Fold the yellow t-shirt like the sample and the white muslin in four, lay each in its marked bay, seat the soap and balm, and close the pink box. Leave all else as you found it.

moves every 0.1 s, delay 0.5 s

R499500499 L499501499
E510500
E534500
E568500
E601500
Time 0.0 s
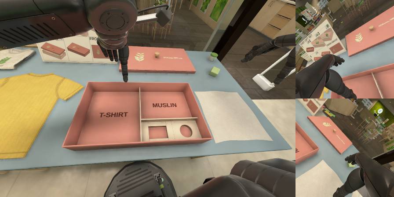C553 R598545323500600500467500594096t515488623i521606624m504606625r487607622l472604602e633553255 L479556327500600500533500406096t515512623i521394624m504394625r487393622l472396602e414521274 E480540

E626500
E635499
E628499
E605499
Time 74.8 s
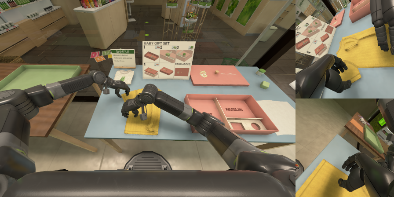C553 R472634319500600500400500506031t514524625i521570625m504570625r487571621l472573609e566608296 L455637364501600500411500454032t515477625i521429625m504429625r487429622l473428609e386569296 E500552

hold
hold
hold
hold
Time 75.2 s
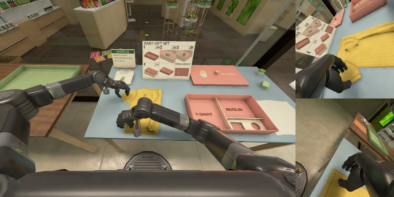C553 R466640305500600500400500506031t514524625i521570625m504570625r487571621l472573609e563614289 L455637364501600500411500454032t515477625i521429625m504429625r487429622l473428609e387569296 E500552

R501501500
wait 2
R501504500 L500504500
R500506499 L499508501
R499509499 L499512501
R498509499 L499513501
R498511499 L500515501501500501500
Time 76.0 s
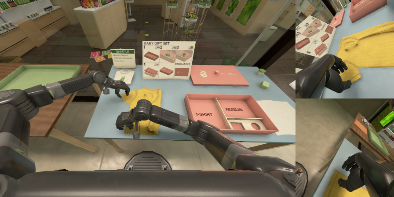C553 R466640305500600500400500506031t514524625i521570625m504570625r487571621l472573609e563614289 L455637364501600500411500454032t515477625i521429625m504429625r487429622l473428609e386569296 E500552

R499511499 L499515502
R499511499 L499515502
R499510500 L499514502
R498509500 L499513501
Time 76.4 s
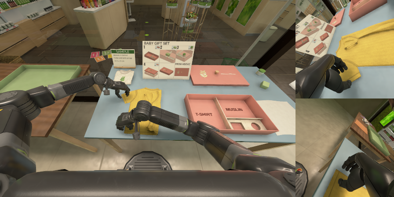C553 R466643305500600500400500507031t514524625i521570625m504570625r487571621l472573609e563615289 L454640364501600500411500454032t515477625i521429625m504429625r487429622l473428609e387570296 E500552

R499508499 L499511501
R500505499
hold
hold
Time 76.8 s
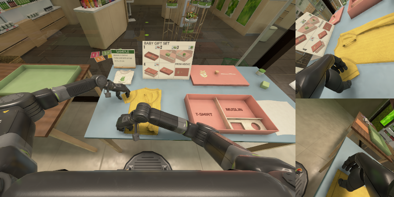C553 R465646305500600500400500506031t514524625i521570625m504570625r487571621l472573609e563616287 L453645365500600500411500454032t515477625i521429625m504429625r487429622l473428609e388573296 E500552

hold
hold
hold
hold
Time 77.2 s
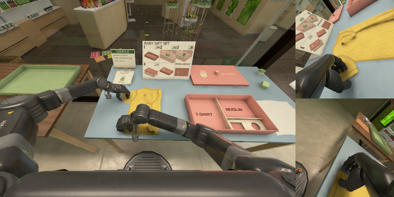C553 R465649305500600500400500506031t514524625i521570625m504570625r487571621l472573609e563617287 L453649366500600500411500454032t515477625i521429625m504429625r487429622l473428609e390576296 E500552

R500500499
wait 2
R500502499 L501502499
R500503499 L501503499
R500504499499500500500 L501504499
R501504500 L500504500
R501504500 L500504500
R501504500 L500504500
R501505500 L500505500
Rt501499500
